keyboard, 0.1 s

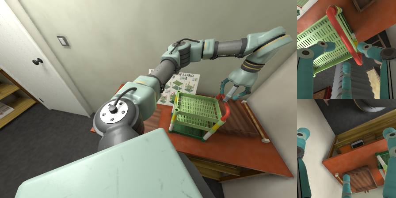R 425 377 -57, 0 100 0, -38 0 92, 142, tips 0 -82 147, 71 41 147, -71 41 147. L 393 344 354, 1 100 0, 96 -1 -28, 49, tips 0 32 147, 28 -17 147, -29 -16 147. Base. Head 67 46. Camera 699, 0 71 70, 100 0 0

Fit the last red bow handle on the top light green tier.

R> s1 L> a21 f1 w9 q2 x3
